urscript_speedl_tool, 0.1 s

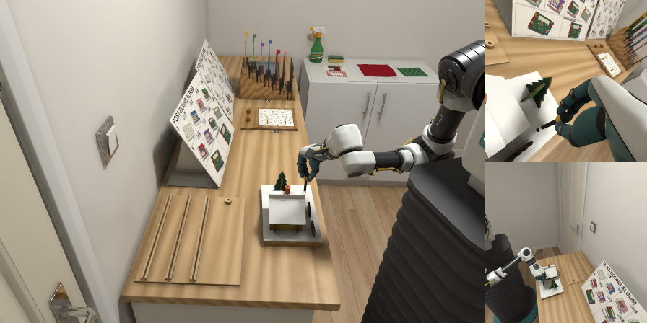R 203 680 896, -2 100 5, -49 -5 87, 7, tips 15 35 124, 23 58 125, 6 56 125, -10 43 56, -22 42 51. Base. Camera 810, 0 57 82, 100 0 0

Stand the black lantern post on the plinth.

speedl(in_tool([-0.001, -0.004, 0.028, 0.00, 0.00, 0.00]), a=5)
rq_move(255)
set_thumb([0.000, 0.000, 0.000])
set_index([0.000, 0.000, 0.000])
set_middle([0.000, 0.000, 0.000])
set_ring([0.000, 0.000, 0.000])
set_little([0.000, 0.000, 0.000])
set_base([0.000, 0.000, 0.00])
